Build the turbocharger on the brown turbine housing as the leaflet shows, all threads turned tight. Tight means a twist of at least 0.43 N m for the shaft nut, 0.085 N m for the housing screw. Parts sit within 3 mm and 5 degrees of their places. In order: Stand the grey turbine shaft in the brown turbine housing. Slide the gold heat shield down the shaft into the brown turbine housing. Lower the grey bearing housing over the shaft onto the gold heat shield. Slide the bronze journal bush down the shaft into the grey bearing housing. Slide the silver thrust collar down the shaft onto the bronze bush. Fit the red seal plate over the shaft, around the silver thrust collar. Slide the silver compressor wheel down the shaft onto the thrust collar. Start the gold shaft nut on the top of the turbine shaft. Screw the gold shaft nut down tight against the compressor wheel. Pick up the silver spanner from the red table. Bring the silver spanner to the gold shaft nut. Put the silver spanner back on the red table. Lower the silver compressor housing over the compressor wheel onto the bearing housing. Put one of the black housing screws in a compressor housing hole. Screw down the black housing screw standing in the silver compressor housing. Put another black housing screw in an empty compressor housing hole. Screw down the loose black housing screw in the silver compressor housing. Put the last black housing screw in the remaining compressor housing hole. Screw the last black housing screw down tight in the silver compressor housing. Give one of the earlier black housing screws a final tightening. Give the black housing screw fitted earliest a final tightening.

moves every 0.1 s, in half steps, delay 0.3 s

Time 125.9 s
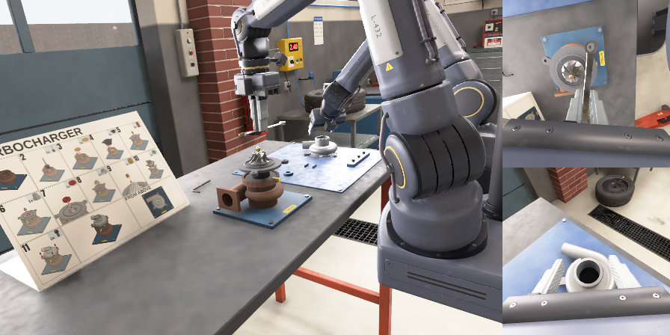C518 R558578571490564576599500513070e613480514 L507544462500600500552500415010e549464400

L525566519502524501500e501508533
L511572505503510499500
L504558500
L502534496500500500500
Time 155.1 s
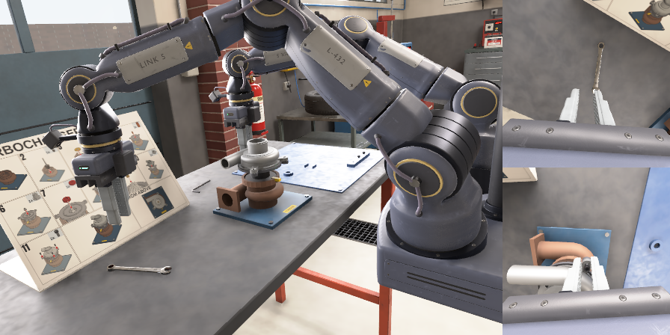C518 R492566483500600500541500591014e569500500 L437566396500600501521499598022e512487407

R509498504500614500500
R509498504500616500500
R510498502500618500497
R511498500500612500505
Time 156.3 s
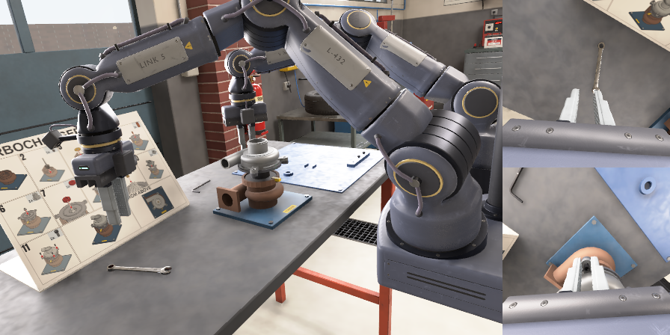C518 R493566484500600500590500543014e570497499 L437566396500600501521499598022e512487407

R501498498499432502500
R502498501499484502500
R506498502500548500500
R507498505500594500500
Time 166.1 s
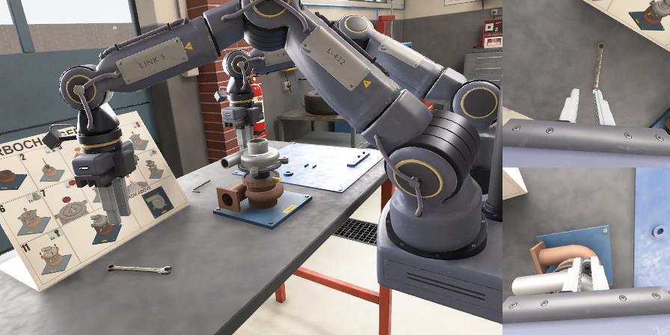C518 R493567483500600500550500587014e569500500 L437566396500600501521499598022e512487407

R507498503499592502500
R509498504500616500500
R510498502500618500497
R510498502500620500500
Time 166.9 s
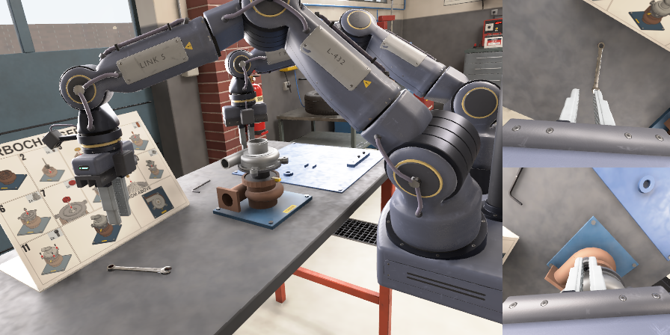C518 R494567484500600500600500503009e571496498 L437566396500600501521499598022e512487407

R499498497500408500500
R496498500500386500500e490518509
R496498500500382500500
R497500497500380500500
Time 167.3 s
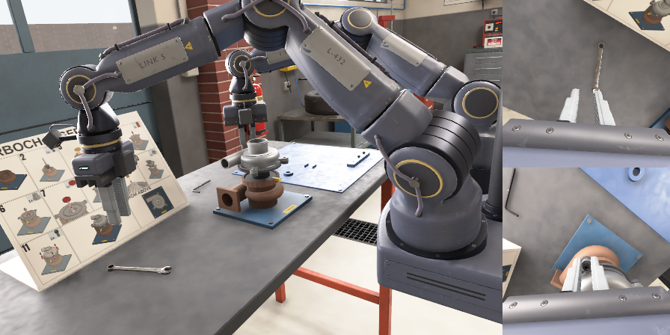C518 R494567483500600500597500523014e570497498 L437566396500600501521499598022e512487407

R498500495499388502493
R500498496499432502500
R503498499500484500500
R506498502500548500500
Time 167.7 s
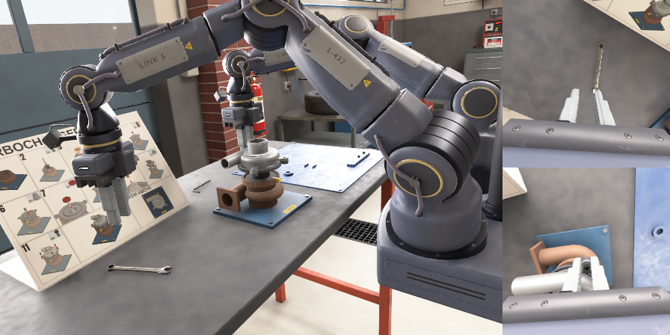C518 R493567483500600500550500586014e569500500 L437566396500600501521499598022e512487407

R507498505500592500500
R509498504500614500497
R509498504500616500500
R512498503500618500500
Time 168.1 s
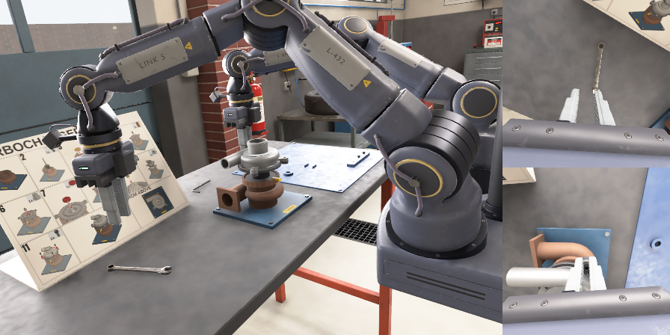C518 R493567483500600500567500574008e569499500 L437566396500600501521499598022e512487407

R510498502500610500505
R508498501500566500500
R504498500500516500500
R500498500500452500500
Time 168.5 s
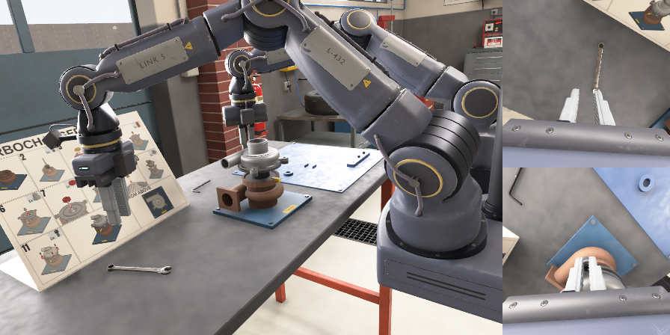C518 R494567484500600500600500502008e571495498 L437566396500600501521499598022e512487407

R498498499500408500500
R496498498500386500500
R496498498500382500500
R497500497500380500500
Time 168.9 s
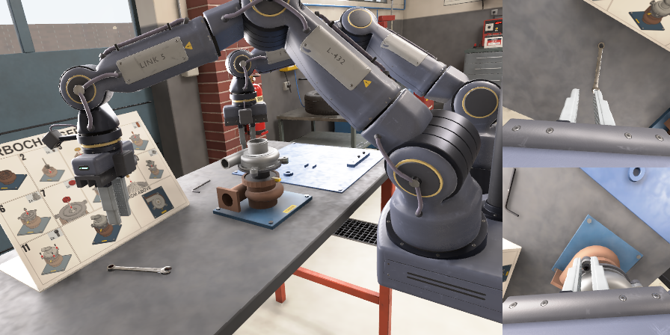C518 R494567484500600500597500523013e571497499 L437566396500600501521499598022e512487407

R498500495501388503500e493514506
R500498496499426502500
hold
R504498502500496500500
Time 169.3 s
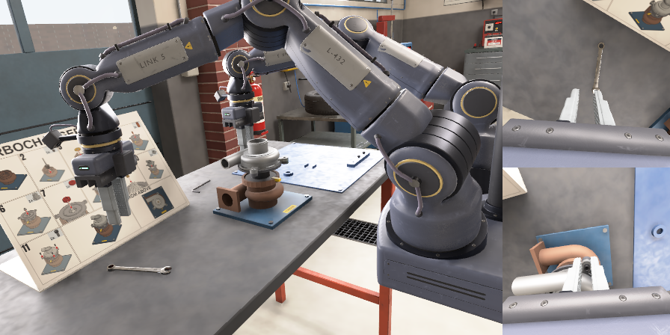C518 R493567483500600500550500586013e569500501 L437566396500600501521499598022e512487407

hold
R504498500500500500493
R503500499500504500500
R502500501500516500500
R504498502500554500500
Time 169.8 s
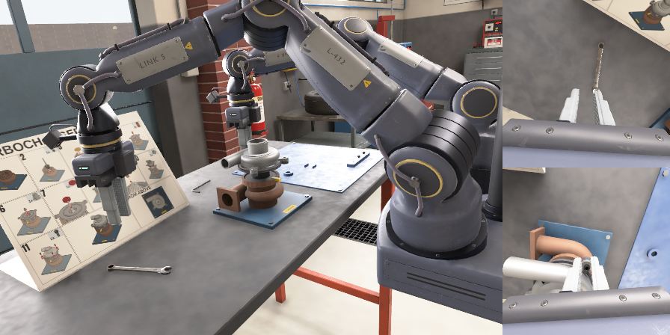C518 R493567483500600500538500592013e569501501 L437566396500600501521499598022e512487407

R507498505500592500500
R509498504500614500500
R509498504500618500500
R512498503500618500500
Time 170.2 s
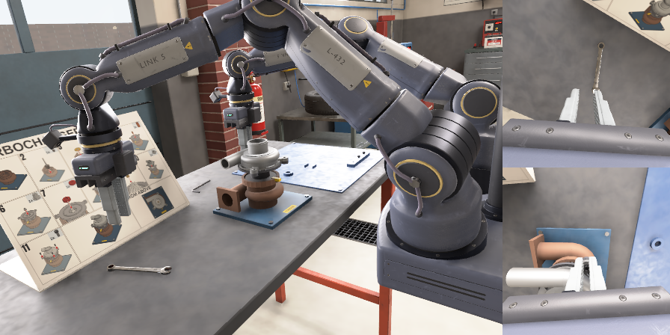C518 R493567483500600500567500574008e569499500 L437566396500600501521499598022e512487407

R510498502500612500505
R508498501500568500500
R504498500500514500500
R500498500500452500500
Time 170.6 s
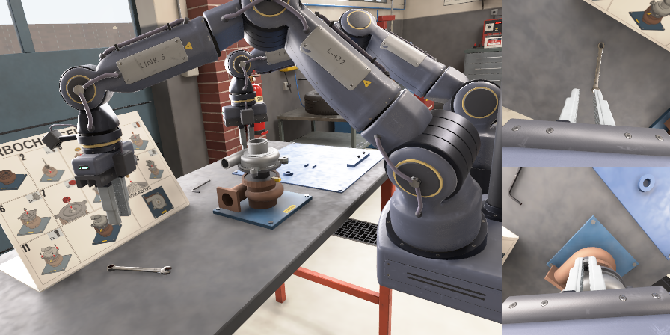C518 R494567484500600500600500502008e571496498 L437566396500600501521499598022e512487407

R498498499500408500500
R496498498500386500500
R496498498500382500500
R497498497500380500500
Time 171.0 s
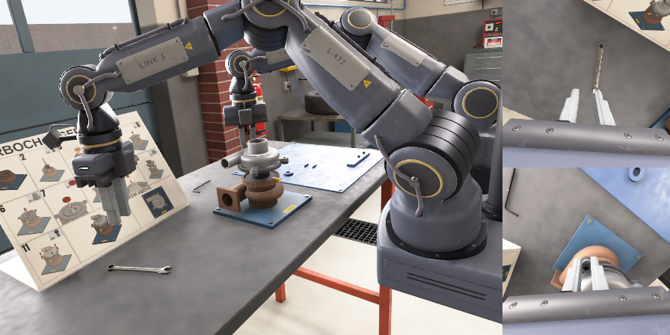C518 R494567484500600500597500523013e570497498 L437566396500600501521499598022e512487407

R498498495499388502493
R500498496499432502500
R503500499500484500500
R506498502500546500500e502488490
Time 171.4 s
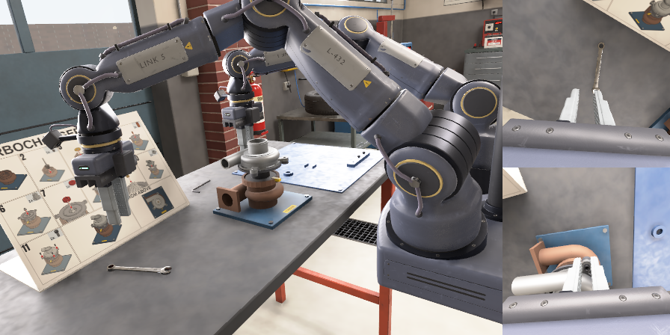C518 R493566483500600500551500586013e569501501 L437566396500600501521499598022e512487407

R507498505500592500500
R508498506500614500500
R509498504500618500500
R510498502500618500500
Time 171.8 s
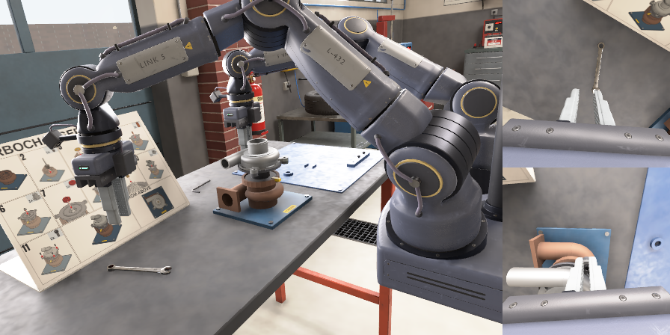C518 R493567483500600500567500574008e569499500 L437566396500600501521499598022e512487407

R510498502500612500505
R508498501500568500500
R504498500500516500500
R500498500500452500500
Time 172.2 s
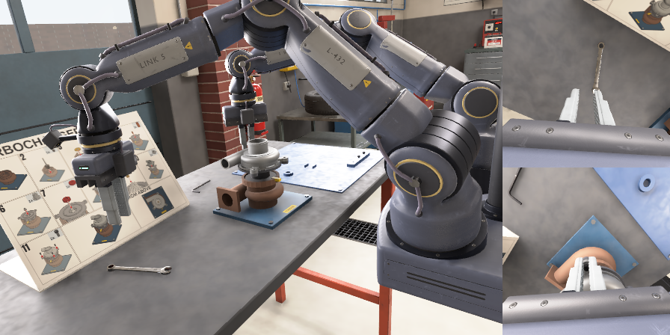C518 R494567484500600500600500503008e571495498 L437566396500600501521499598022e512487407

R498498499500408500500
R496500498502386501500
R496498498502382501500
R498500495500380500500
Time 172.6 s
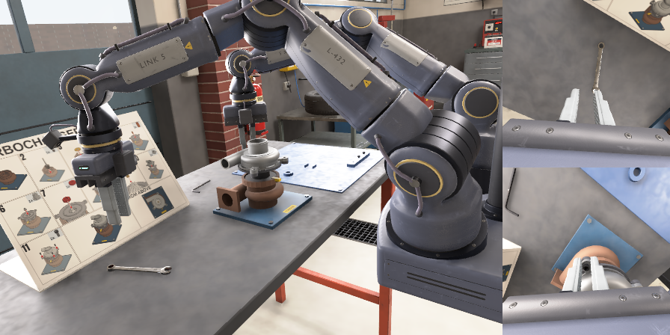C518 R494567484500600500597500523013e570496498 L437566396500600501521499598022e512487407

R498498495500388500493
R501498498500432500500
R502498501500484500500
R506498502499548502500
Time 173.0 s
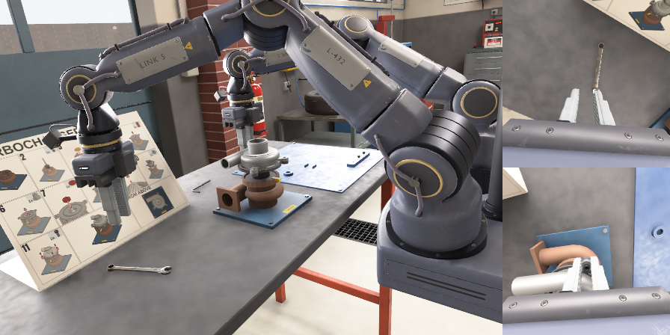C518 R493567483500600500550500586013e569500501 L437566396500600501521499598022e512487407

R507498503499592502500
R509498504500614500500
R509498504500616500500
R510498502500620500500e504480480
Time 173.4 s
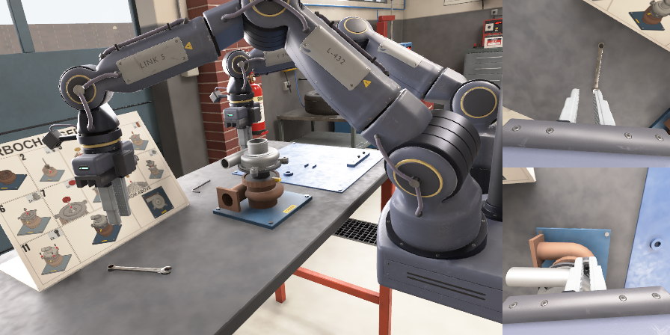C518 R493567483500600500568500574008e570499501 L437566396500600501521499598022e512487407

R511498500500610500505e504480480
R508498501498566499500
R504498500498516499500
R500498500500454500500
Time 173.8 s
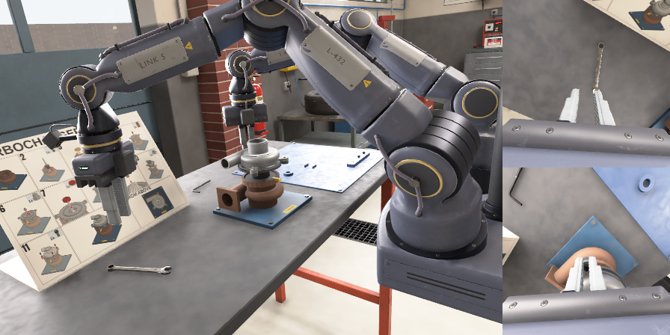C518 R494567484500600500600500503008e571495497 L437566396500600501521499598022e512487407

R498498499502408501500
R496498498500384500500
R496498498500380500500
R497500497500382500500
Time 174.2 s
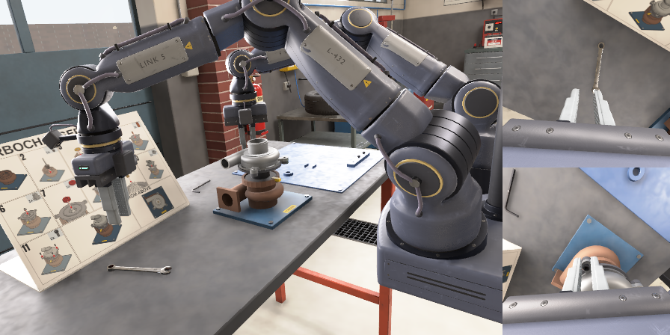C518 R494567484500600500597500523013e571496498 L437566396500600501521499598022e512487407

R498498495500388500500
R500498496500428500500
R503498499499470502500
hold
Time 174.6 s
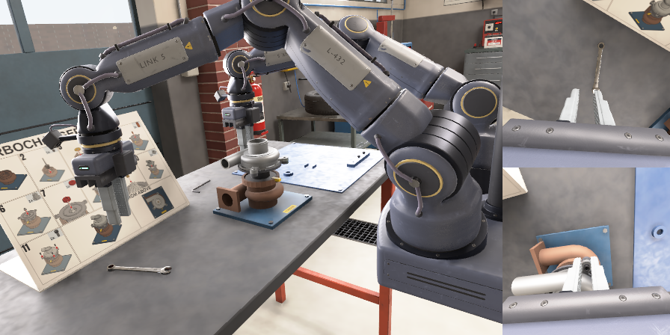C518 R493567483500600500550500587013e569501501 L437566396500600501521499598022e512487407

hold
R502500501500504500493
R502500501500516500500
R504498502500554500500
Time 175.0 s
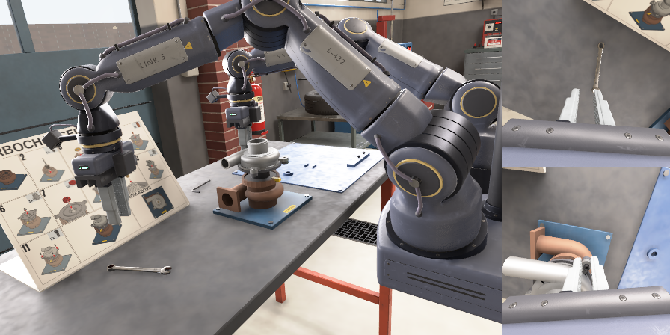C518 R493566483500600500538500593013e569501501 L437566396500600501521499598022e512487407

R507498505500592500500
R509498504500614500500
R511500505500620500500
R512500503500618500500
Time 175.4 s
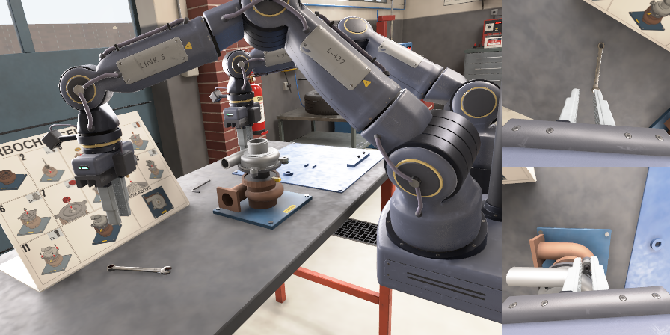C518 R493567483500600500567500574009e569500501 L437566396500600501521499598022e512487407

R510498502501612498505
R508498501501568498500
R504498500500514500500
R500498500500452500500e495506502
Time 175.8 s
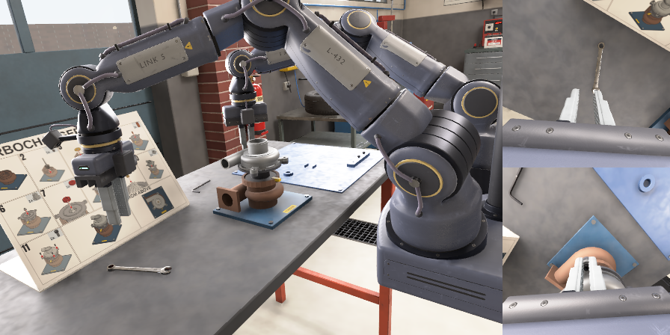C518 R494567484500600500600500502008e571496498 L437566396500600501521499598022e512487407

R498498499500408500500
R496500498500384500500
R496500498500382500500
R497498497500382500500
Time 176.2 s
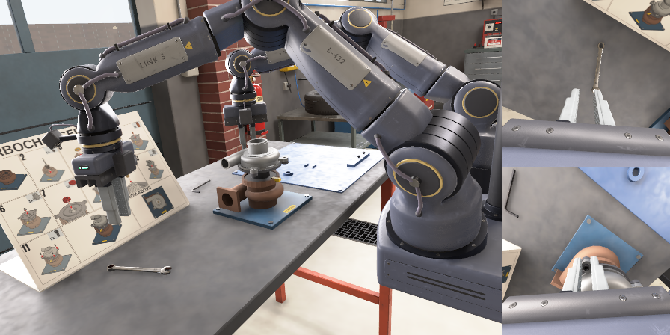C518 R494566484500600500597500523013e570496498 L437566396500600501521499598022e512486407

R498498495499388502493
R502498496499430502500
R503500499500486500500
R504498502500548500500
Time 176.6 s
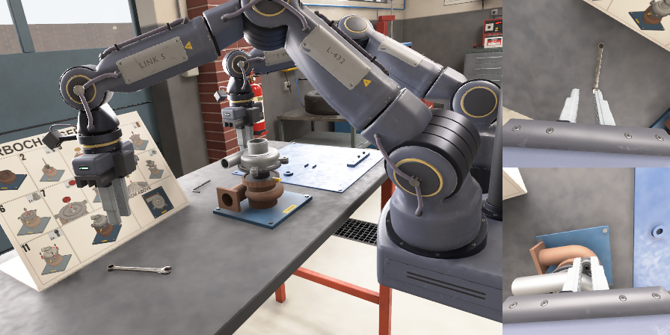C518 R493566483500600500550500587013e569500501 L437566396500600501521499598022e512487407

R505498504500592500500
R507498505500614500500
R509498504500618500500
R510498502500618500500
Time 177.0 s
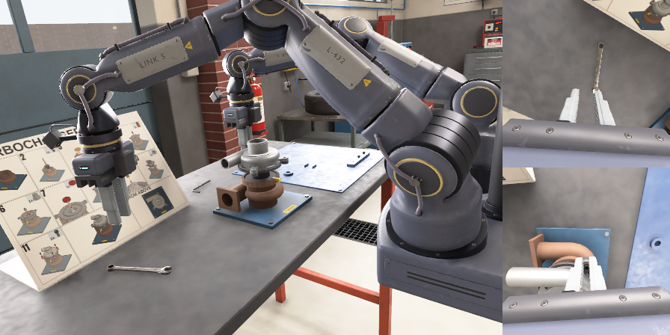C518 R493567483500600500567500574008e569500501 L437566396500600501521499598022e512487407

R510498502500612500505
R508498501500568500500
R504498500500514500500
R502498501500452500500e496506498
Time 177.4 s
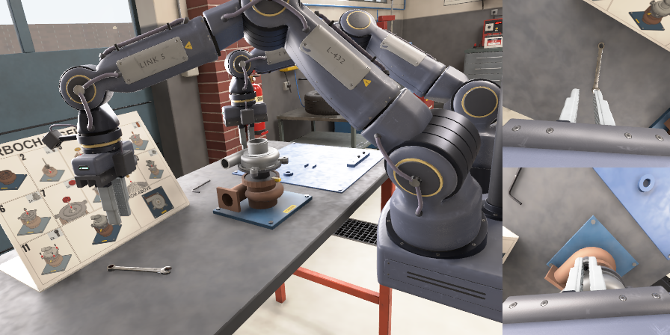C518 R494567484500600500600500502008e571496498 L437566396500600501521499598022e512487407

R497498501500408500500
R496498498500386500500
R495498496500382500500
R498500495500380500500
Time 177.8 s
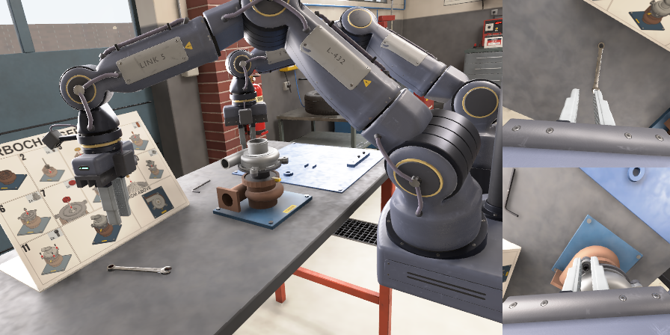C518 R494567484500600500597500523013e571496498 L437566396500600501521499598022e512487407

R498500495499388502493
R501498498499432502500
R502498501500484500500
R506498502500548500500
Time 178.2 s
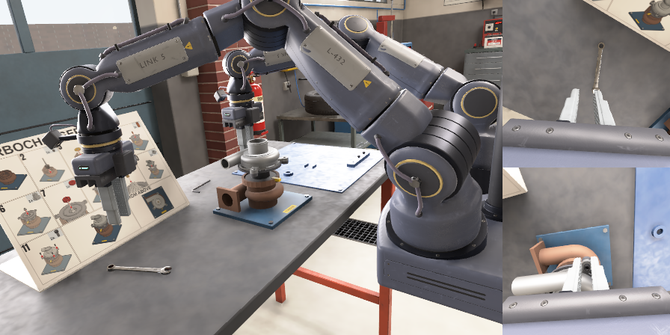C518 R493567483500600500550500587013e569500501 L437566396500600501521499598022e512487407

R507498503500592500500
R509498504500616500500
R509498504500618500500
R510498502500618500500
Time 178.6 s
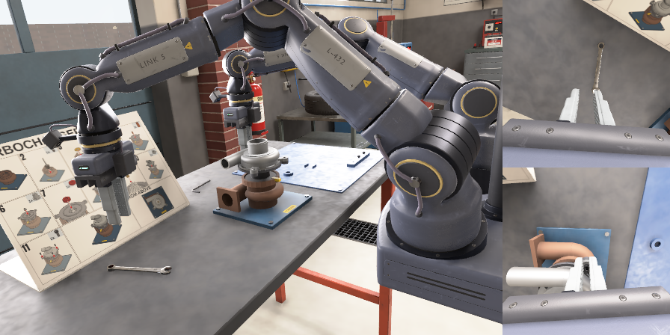C518 R493567483500600500567500574009e569499500 L437566396500600501521499598022e512487407

R511498500500608500505
R509498499500566500500
R504498500500516500500
R500498500500452500500
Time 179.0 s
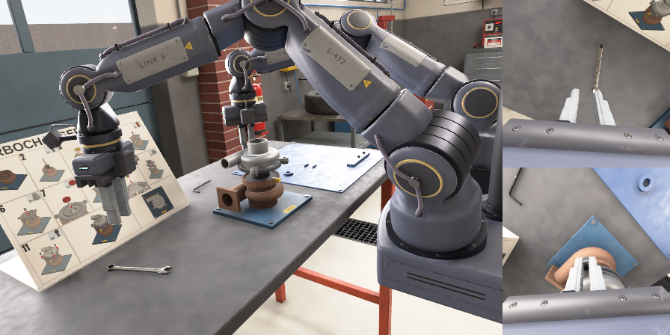C518 R494567484500600500600500502009e571496498 L437566396500600501521499598022e512487407

R498498499500408500500
R496500498500386500500
R496500498500382500500
R497500497502378501500
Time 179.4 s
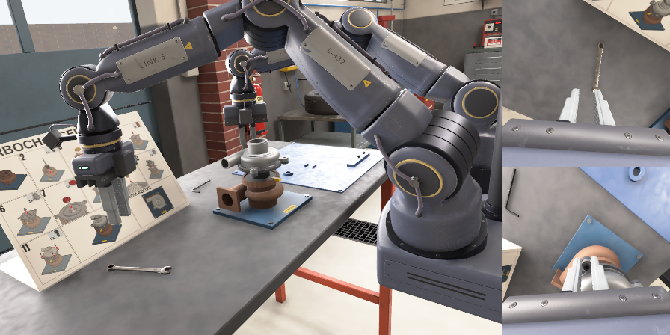C518 R494567484500600500597500523014e571497499 L437566396500600501521499598022e512487407

R498498495502388501500
R502498496500430500500
R501498498500470500500
hold
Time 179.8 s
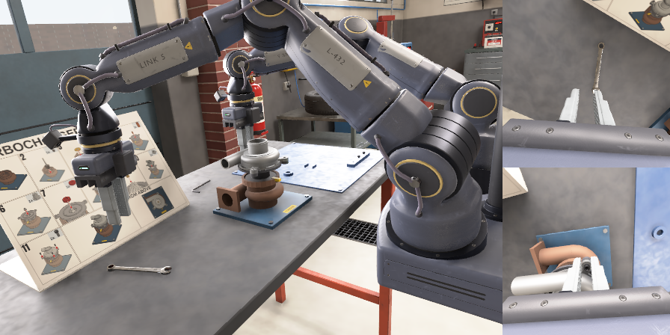C518 R493567483500600500550500587014e569501501 L437566396500600501521499598022e512487407

hold
R504498502499506502493
R504498502499516502500
R505498504500554500500e502488490
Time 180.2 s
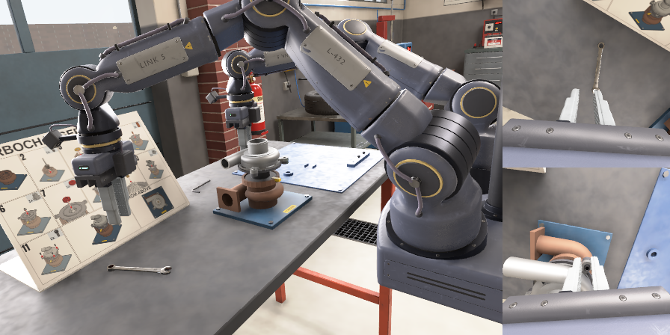C518 R492567483500600500538500593014e569502501 L437566396500600501521499598022e512487407

R507498503500592500500
R509498504500614500500
R509498504500620500500
R510498502500618500497
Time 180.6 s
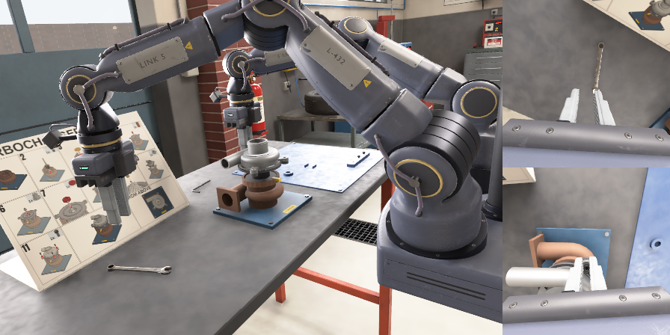C518 R493567483500600500567500575009e569499500 L437566396500600501521499598022e512487407

R510498502500610500505
R508498501500568500500
R504498500500516500500
R500498500500452500500
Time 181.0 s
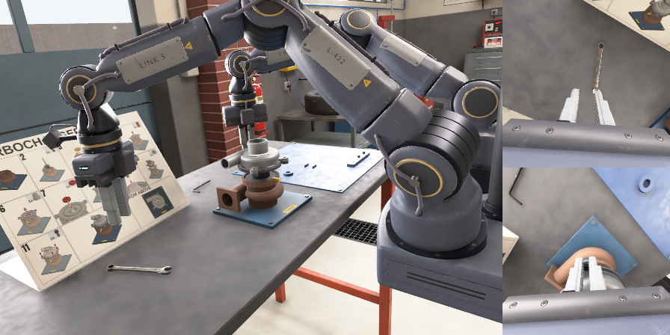C518 R494567484500600500600500502009e571495498 L437566396500600501521499598022e512487407

R498498499500408500500
R496498498500384500500
R496498498500382500500
R497500497500382500500
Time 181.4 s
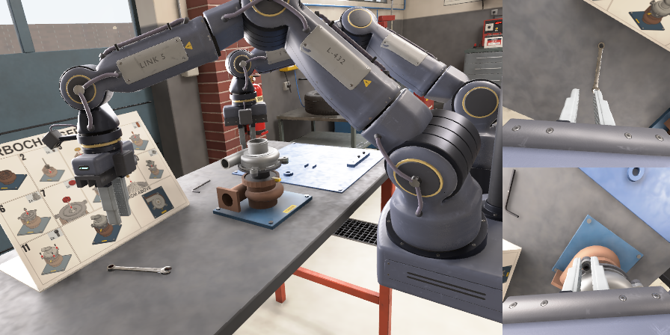C518 R494567484500600500597500523014e570497499 L437566396500600501521499598022e512487407

R498500495500390500493
R501498498499430502500
R503498499499484502500
R505498504500548500500
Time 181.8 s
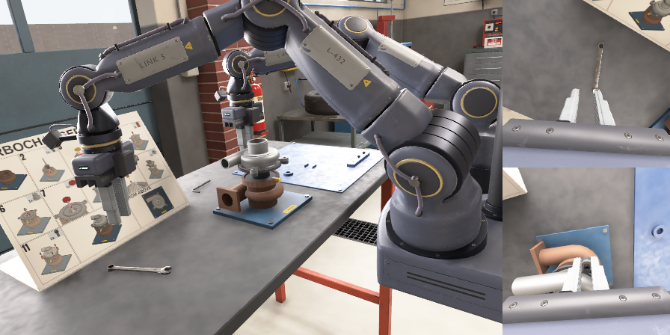C518 R493567483500600500550500586014e569501501 L437566396500600501521499598022e512487407

R507498505500592500500
R509498504500614500500
R509498504500620500497
R510498502500620500500
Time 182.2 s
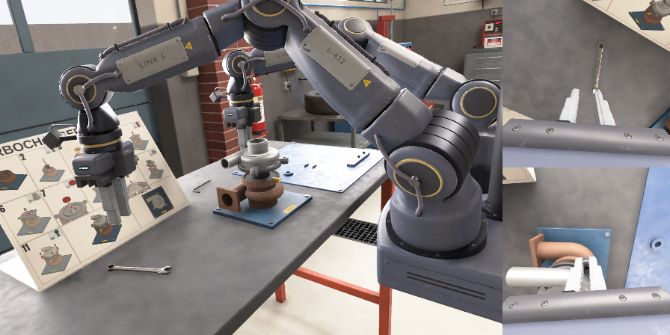C518 R493567483500600500566500575009e569500501 L437566396500600501521499598022e512487407

R511498500500612500505e504480480
R508498501500568500500
R504498500500516500500
R500498500500452500500
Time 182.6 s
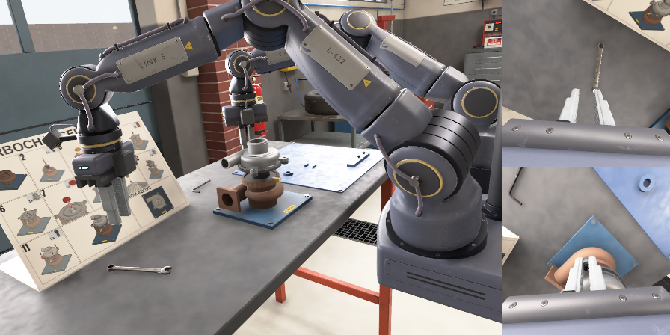C518 R494567484500600500600500503008e571496498 L437566396500600501521499598022e512487407

R498498499500408500500
R496498498500384500500
R496498498500382500500
R497498497500380500500
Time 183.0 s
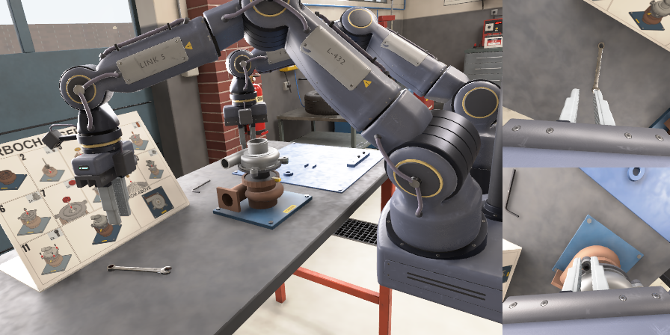C518 R494567484500600500597500523013e571497499 L437566396500600501521499598022e512487407

R498498495502388501493
R500498496500430500500
R503500499500486500500
R505500504499548502500
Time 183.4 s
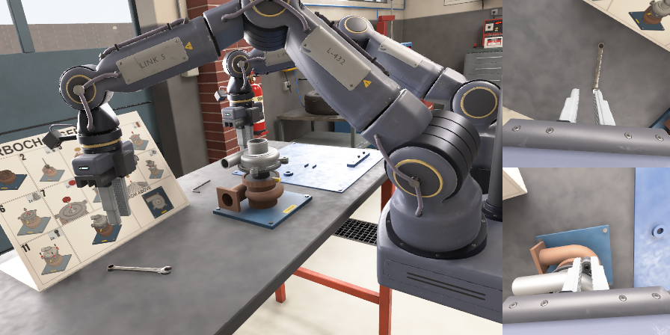C518 R493566483500600500550500587013e569501501 L437566396500600501521499598022e512487407

R507498505499592502500
R508498506500614500500
R511498505500618500500
R512498503500618500500
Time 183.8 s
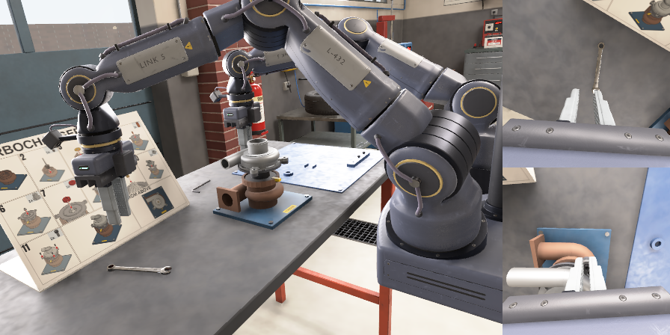C518 R493567483500600500567500574008e569500501 L437566396500600501521499598022e512487407

R510498502500608500505
R508498501501570498500
R504498500500516500500
R500498500500454500500e494506500
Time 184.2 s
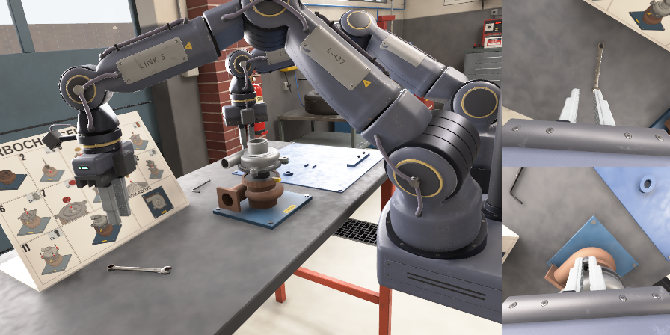C518 R494567484499600500600501503008e571496498 L437566396500600501521499598022e512487407

R498498499500408500500
R496500498500386500500
R494500498500380500500
R497498497500380500500
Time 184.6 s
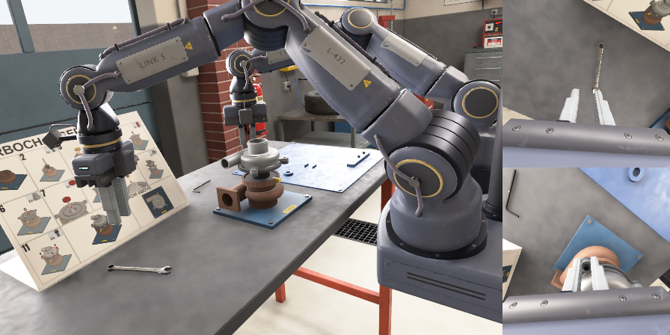C518 R494567484500600500598500522013e571496498 L437566396500600501521499598022e512487407

R499498493500388500500
R502498496500428500500
R503500499500470500500
hold
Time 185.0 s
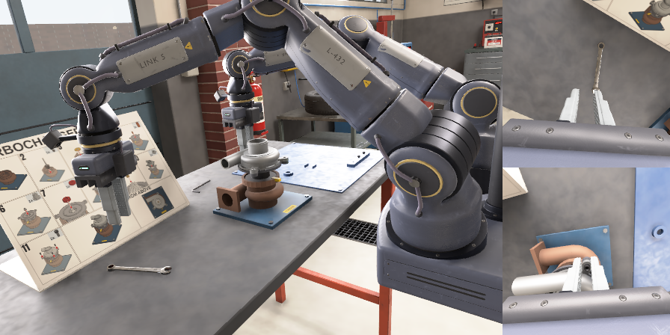C518 R493566483500600500550500587013e569501501 L437566396500600501521499598022e512487407

hold
R502498501499504502493
R502498501499516502500
R506498502500554500500
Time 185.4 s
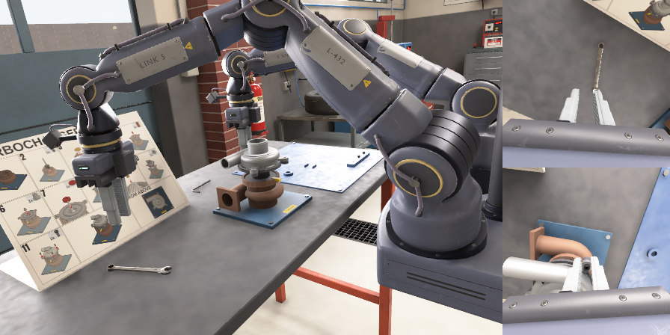C518 R493567483501600500538500592013e569501501 L437566396500600501521499598022e512487407

R507498505500592500500
R508498506500614500500
R509498504500618500500
R510498502500618500500
